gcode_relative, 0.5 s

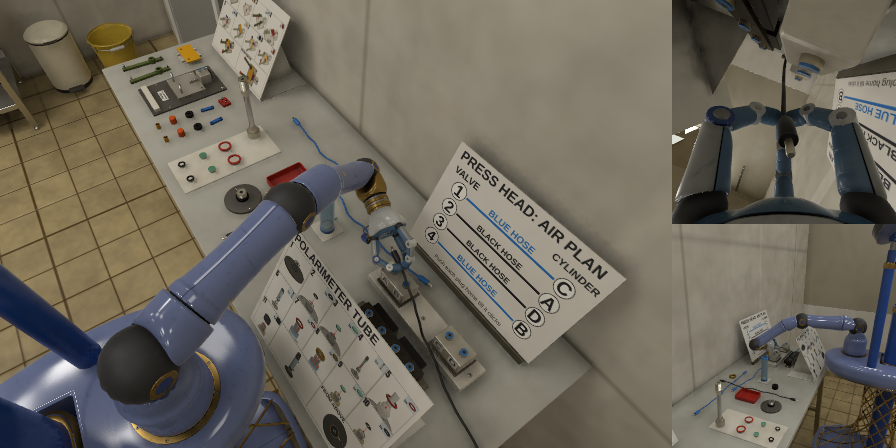R 586 25 136, -15 -94 -30, 97 -19 13, 3, tips 0 -11 133, 6 5 132, -8 4 132. Base. Camera 201 -321 982, 30 51 -81, 86 -50 0

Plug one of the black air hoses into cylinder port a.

G91 G1 X1.1 Y17.3 Z0.6 A0.0 B0.0 C0.0 S0.0
